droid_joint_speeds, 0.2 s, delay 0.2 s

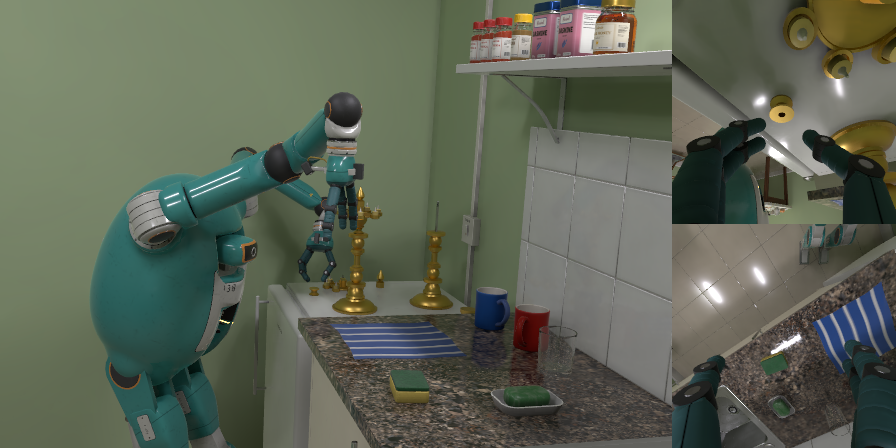R joints 133 5 96 70 73 114 39, 510 -321 368, 0 0 -100, 0 100 0, 126, tips 0 -75 146, 12 74 147, -12 74 147. L joints 101 135 -120 113 -53 66 -24, 207 485 59, 5 -46 -88, 100 -3 7, 40, tips 0 29 146, 12 -28 147, -12 -28 146. Torso joints 464. Base. Camera 938 -1791 633, -28 95 -17, 96 29 4

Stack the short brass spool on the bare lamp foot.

[0.00, -0.01, 0.00, 0.01, 0.00, 0.00, -0.01, 0.00, 0.000, 0.000, 0.000, 0.000, 0.000, 0.000, 0.000, 0.000, 0.000, -0.01, 0.00, -0.03, 0.00, 0.00, -0.03, -0.03, 0.68, 0.000, 0.000, 0.000, 0.000, 0.000, 0.000, 0.000, 0.000, 0.000, 0.000, 0.000, 0.000, 0.00]
